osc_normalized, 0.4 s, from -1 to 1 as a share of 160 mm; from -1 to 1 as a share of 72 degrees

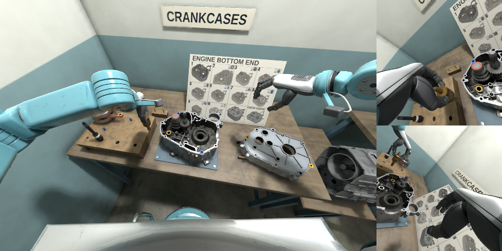R 473 -277 303, 23 18 -96, 74 60 29, 48, tips 15 15 125, 21 78 125, 4 78 126. L 465 160 243, 0 0 -100, -97 -25 0, 24, tips 15 -26 124, 24 -64 125, 5 -64 125. Base. Camera 140 -1 603, 61 -1 -79, -2 -100 0

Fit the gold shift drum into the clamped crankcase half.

[0.000, 0.000, 0.000, 0.000, 0.000, 0.000, 0.01, 0.000, 0.000, 0.000, 0.000, 0.000, 0.000, 0.000, 0.000, 0.000, 0.121, -0.378, -0.143, 0.000, 0.000, 0.000, 0.82, 0.000, 0.000, 0.000, 0.000, 0.000, 0.000, 0.000, 0.000, 0.000, 0.000, 0.000, 0.000]
